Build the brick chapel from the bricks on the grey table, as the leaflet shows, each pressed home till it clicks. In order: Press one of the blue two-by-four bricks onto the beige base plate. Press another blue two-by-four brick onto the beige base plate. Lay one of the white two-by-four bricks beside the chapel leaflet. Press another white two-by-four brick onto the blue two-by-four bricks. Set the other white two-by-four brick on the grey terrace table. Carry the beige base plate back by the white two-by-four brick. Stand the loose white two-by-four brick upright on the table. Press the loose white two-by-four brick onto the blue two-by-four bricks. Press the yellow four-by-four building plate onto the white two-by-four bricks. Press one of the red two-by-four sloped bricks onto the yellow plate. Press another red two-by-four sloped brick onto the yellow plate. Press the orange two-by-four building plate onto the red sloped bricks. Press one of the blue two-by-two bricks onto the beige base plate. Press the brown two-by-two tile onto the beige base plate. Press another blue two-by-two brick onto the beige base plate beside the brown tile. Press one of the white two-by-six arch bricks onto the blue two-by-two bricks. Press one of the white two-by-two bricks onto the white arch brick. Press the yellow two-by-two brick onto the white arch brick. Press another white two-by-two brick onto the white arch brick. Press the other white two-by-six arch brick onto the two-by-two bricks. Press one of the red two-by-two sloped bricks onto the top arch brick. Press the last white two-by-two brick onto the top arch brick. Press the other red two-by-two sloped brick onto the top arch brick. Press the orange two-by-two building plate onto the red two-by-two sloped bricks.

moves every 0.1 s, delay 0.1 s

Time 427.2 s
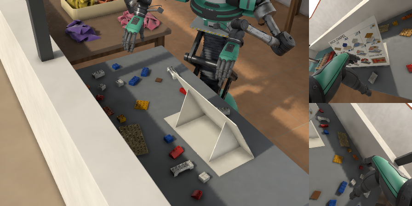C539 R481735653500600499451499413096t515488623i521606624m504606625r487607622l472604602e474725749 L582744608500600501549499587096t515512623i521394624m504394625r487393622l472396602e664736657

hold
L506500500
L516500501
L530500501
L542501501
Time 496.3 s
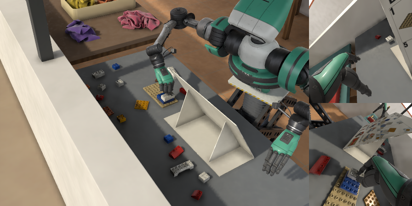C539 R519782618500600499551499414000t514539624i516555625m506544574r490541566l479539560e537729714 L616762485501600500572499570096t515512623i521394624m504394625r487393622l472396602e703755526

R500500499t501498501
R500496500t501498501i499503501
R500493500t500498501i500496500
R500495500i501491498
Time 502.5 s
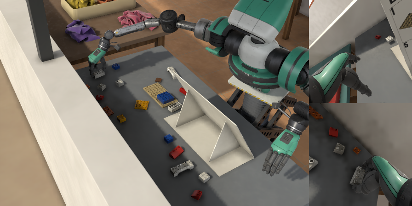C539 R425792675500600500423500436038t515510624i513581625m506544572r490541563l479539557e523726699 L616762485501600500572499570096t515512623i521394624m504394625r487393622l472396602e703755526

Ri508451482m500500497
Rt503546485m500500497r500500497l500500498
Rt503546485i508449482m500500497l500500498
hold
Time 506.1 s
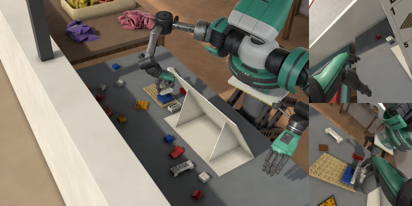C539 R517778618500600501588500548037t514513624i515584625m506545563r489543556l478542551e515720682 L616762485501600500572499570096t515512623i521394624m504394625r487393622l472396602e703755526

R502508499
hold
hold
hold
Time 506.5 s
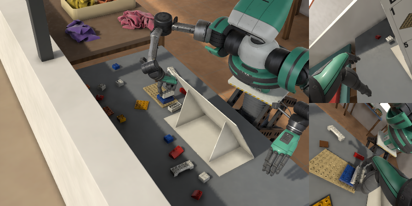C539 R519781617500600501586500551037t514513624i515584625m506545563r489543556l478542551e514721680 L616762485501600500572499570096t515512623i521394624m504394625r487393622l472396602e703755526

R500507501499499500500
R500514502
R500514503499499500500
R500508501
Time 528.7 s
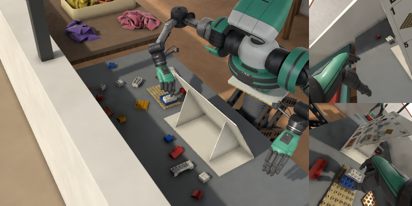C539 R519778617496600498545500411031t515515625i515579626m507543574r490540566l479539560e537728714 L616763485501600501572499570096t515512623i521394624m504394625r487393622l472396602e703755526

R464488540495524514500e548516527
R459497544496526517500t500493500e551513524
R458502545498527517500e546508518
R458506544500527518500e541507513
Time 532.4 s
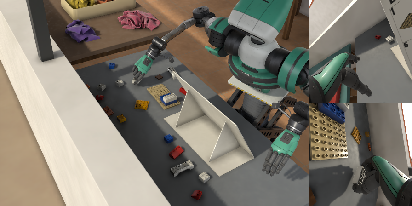C539 R481788657457588517464500407039t515509624i515582626m507544570r490540562l479540556e569734729 L616762485501600500572499570096t515512623i521394624m504394625r487393622l472396602e703755526

R498492508488500470500e477500494
R499496508487500468500m500500497r500501497l500500498e474501492
R499497508487500468500
R498499508488500468500m500500497r500501498l500501498
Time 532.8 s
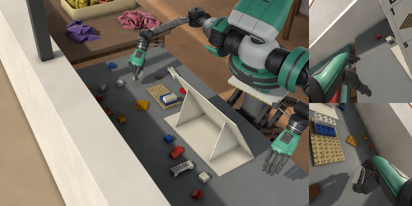C539 R482785660495600502464500407039t515509624i516582626m507544567r490540559l479540554e561734727 L616762485501600500572499570096t515512623i521394624m504394625r487393622l472396602e703755526

R498501509488500469500
R499504509488500469500
R499506509488500469500m500501499r500501499l500501499
R499511508490501472500
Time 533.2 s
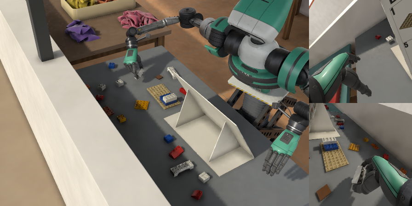C539 R483784663539591485465500406039t515509624i516582626m507544564r490541557l478541552e548732721 L616762485501600500572499570096t515512623i521394624m504394625r487393622l472396602e703755526

R499516507492501477500
R499518505495501486500r499501499
R500517503498500494500
R501513501500500498500
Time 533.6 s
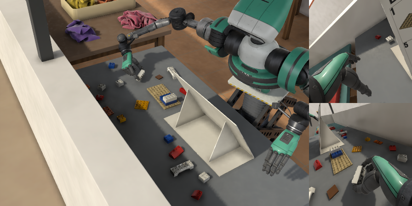C539 R484789665565571475464500407039t515509624i516582626m507545563r490542556l478541551e536730713 L616762485501600500572499570096t515512623i521394624m504394625r487393622l472396602e703755526

R500508500
hold
hold
hold
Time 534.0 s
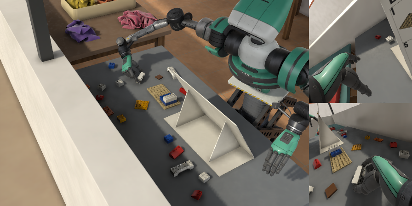C539 R484792665567570475464500407039t515509624i516582626m507545563r489542556l478541551e534730711 L616762485501600500572499570096t515512623i521394624m504394625r487393622l472396602e703755526

R501500500499500500500t501514499i500487499
Rt500505500i500496500
Rt500499500i500501500
Ri501501500
Rt500498500i500501500
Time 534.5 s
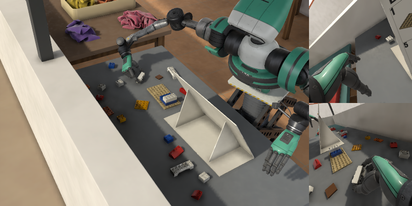C539 R484792665567570474464500407040t515509624i515584626m507545563r489542556l478541551e534730711 L616762485501600500572499570096t515512623i521394624m504394625r487393622l472396602e703755526

Rt500498500i500502500
Rt500494500i500506500m500500502r500499501l500499501
Rt500493500i500508500m500499506r501497503l501498503
Rm500498507r500498506l501498506
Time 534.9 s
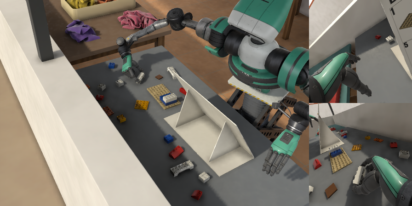C539 R484792665567570474464500407045t515506624i516587626m507545563r490542556l478541551e534730711 L616762485501600500572499570096t515512623i521394624m504394625r487393622l472396602e703755526

Rm500499507r500499505l501499504
Rm500500505
Rm500501504r500500502l500500502
Ri499500500r500500502
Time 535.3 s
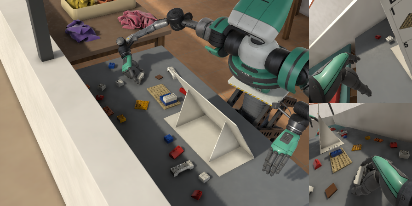C539 R484792665567570474464500407053t515500624i516593626m507543572r490540562l479539556e534730711 L616762485501600500572499570096t515512623i521394624m504394625r487393622l472396602e703755526

R500497500r500500502
R500493500501500501500r500500502l501500502
R501487500502500506500r500500502
R502483499504500512500r500500502
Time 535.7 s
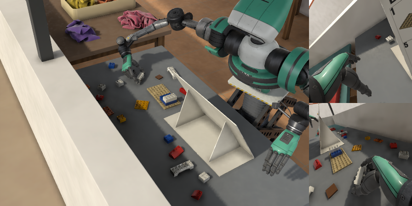C539 R484791665566570475464500407053t515500624i515593626m507544574r490540564l478539558e535730712 L616762485501600500572499570096t515512623i521394624m504394625r487393622l472396602e703755526

R503482499507500519500l500500501
R503483499509500523500
R504484499510500525500
R504485498509500524500
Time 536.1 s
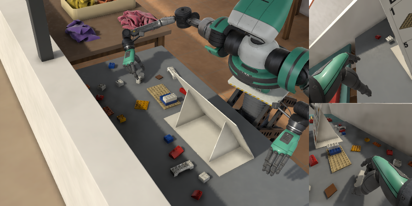C539 R484784665548586482464500407053t515500624i515593626m507544574r490540566l479539560e546731720 L616762485501600500572499570096t515512623i521394624m504394625r487393622l472396602e703755526

R503489498507500518500
R501493499504500511500
R500498500
hold
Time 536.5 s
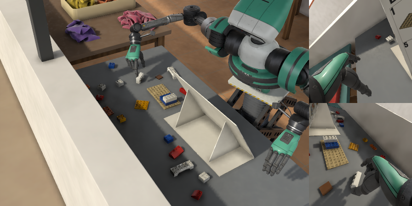C539 R484780665523597491464500407053t515500624i515593626m507544574r490540566l479539560e555730725 L616762485501600500572499570096t515512623i521394624m504394625r487393622l472396602e703755526

R501501500500500500500
hold
hold
R500495500501500503500
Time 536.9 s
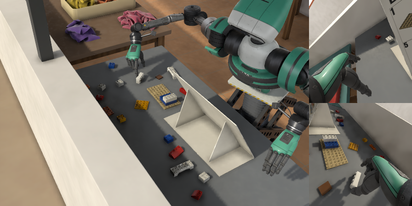C539 R484780665522597492464500407053t515500624i515593626m507544574r490540566l479539560e556730725 L616762485501600500572499570096t515512623i521394624m504394625r487393622l472396602e703755526

R501489500503499508500e508502503
R503490499506499515500e517503506
R504496499508500522500e526504508
R505502499510500527500e533502509
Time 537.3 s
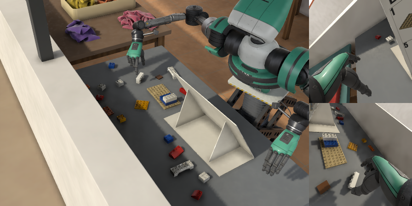C539 R484776665511599496465500407053t515500624i515593626m507544574r490540566l479539560e559731726 L616762485501600500572499570096t515512623i521394624m504394625r487393622l472396602e703755526

R505505498511500530500e536501508
R505507498511499529500e535498507
R505507499510499526500e530498504
R504508499507499520500e524499503
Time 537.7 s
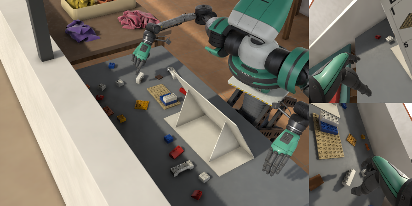C539 R484778665472595511465500407053t515500624i515593626m507544574r490540566l479539560e573731730 L616762485501600500572499570096t515512623i521394624m504394625r487393622l472396602e703755526

R502509499505500515500e516501501
R501509499503500509500
R501509500502500505500
hold
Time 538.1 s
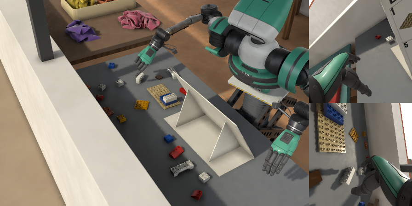C539 R485780665451585518465500406053t515500624i515593626m507544574r490540566l479539560e580731731 L616762485501600500572499570096t515512623i521394624m504394625r487393622l472396602e703755526

hold
hold
R499506501
R499512501
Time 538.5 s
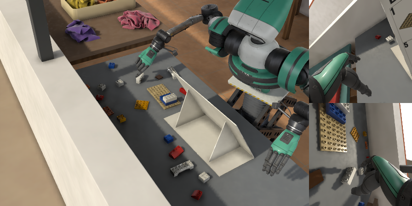C539 R485781665449584519465500406053t515500624i515593626m507544574r490540566l479539560e581731731 L616762485501600500572499570096t515512623i521394624m504394625r487393622l472396602e703755526

R499518501
R499520501
R500519500
R500517499t500502500i500499500
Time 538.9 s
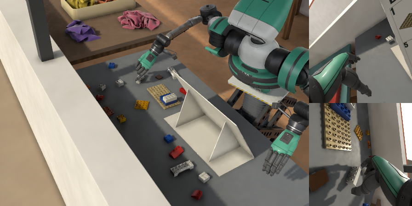C539 R484788665450584519465500406053t515500624i515593626m507544574r490540566l479539560e580732730 L616762485501600500572499570096t515512623i521394624m504394625r487393622l472396602e703755526

R500512500t500505500i500497500
R500508500
Rt500504500i500497500
Rt500504500i500497500
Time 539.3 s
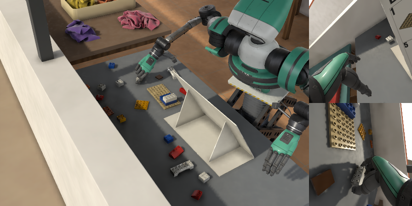C539 R484793665449584519465500406048t515504624i515590626m507544574r490540566l479539560e579733730 L616762485501600500572499570096t515512623i521394624m504394625r487393622l472396602e703755526

Rt500504500i500497500
Rt500504500i500497500
Rt500504500i500497500
Rt500504500i500497500
Ri500497500
hold
Rt501509500i501491500m500500498r500500498l500500498
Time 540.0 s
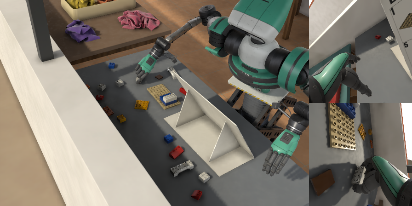C539 R484793665449584519465500406040t515510624i515586626m507544574r490540566l479539560e579733730 L616762485501600500572499570096t515512623i521394624m504394625r487393622l472396602e703755526

Rt501516499i501484499m500500497r500500497l501500497
Rt501517499i502483499m500500497
Rt501518498i502483498m500500497r500500497l501501497
Ri502482498m500500497r500500497
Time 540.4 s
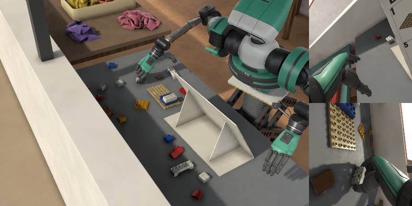C539 R484793665449584519465500406038t515511625i515585626m507544571r490540563l479539557e579733730 L616762485501600500572499570096t515512623i521394624m504394625r487393622l472396602e703755526

Rm500500497l501500498
Rm500500497r500500497l500500498
hold
Rm500500497r500501497l500500498
R500499500
R500491500499500498500m500500497r500501498l500501498
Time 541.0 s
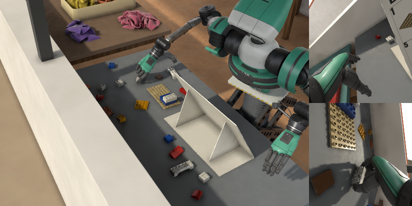C539 R484793665449584519465500406038t515511625i516584625m507544566r490540559l479540554e579733730 L616762485501600500572499570096t515512623i521394624m504394625r487393622l472396602e703755526

R500483501498500495500
R498481502496500488500e491493500
R497484503493501480500m500501499r500501499l500501499e481496498
R495489502490500473500e471500496
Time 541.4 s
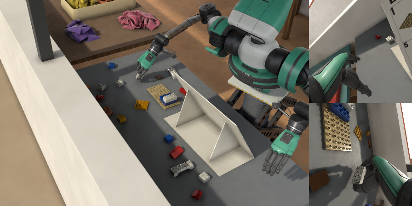C539 R484787665456589516465500406038t515511625i516584625m507544564r490541557l478541552e578730730 L616762485501600500572499570096t515512623i521394624m504394625r487393622l472396602e703755526

R495493502488500470500e467503494
R495497502488500469500t502518498i500483499r499502499e462503491
R495499502488500468500e461502489
R496501502488500468500e461499487
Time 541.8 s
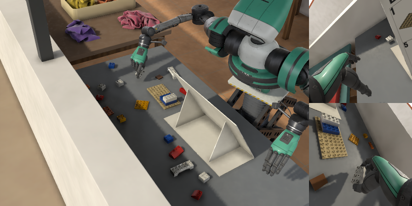C539 R484784666495600502465500406038t515511625i516584625m507545563r490542556l478542551e565731728 L616763485501600500572499570096t515512623i521394624m504394625r487393622l472396602e703755526

R496503503488500468500e460499484
R496505503488500469500e461498482
R496508503489500469500e460496478
R496512503490501472500e462496475
